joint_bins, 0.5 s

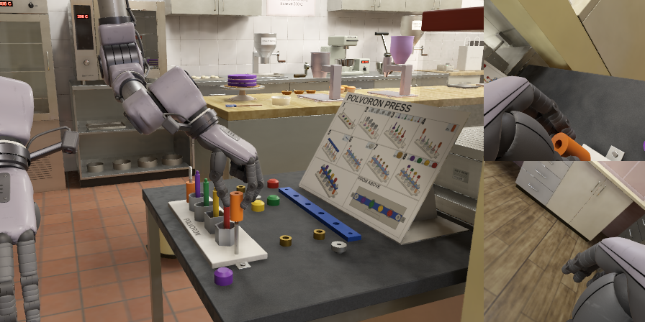R joints 39 -20 31 147 38 -152, 620 59 124, 0 0 -100, 100 0 0, 96, tips 15 -12 123, 26 105 124, 5 106 125, -16 106 122, -40 102 103. L joints -7 5 89 -31 -65 71, 406 395 118, 2 1 -100, -50 -87 -2, 15, tips 15 -32 124, 22 -63 125, 5 -62 125, -12 -42 56, -28 -39 51. Torso joints 725. Base. Camera 1143 117 397, -90 35 -25, 37 93 0

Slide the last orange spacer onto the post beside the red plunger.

128 128 128 128 128 128 255 128 128 128 128 128 128 128 128 128 128 128 128 128 128 128 135 126 81 114 162 153 0 128 128 128 128 128 128 128 128 128 128 128 128 128 128 128 128 128 128 128
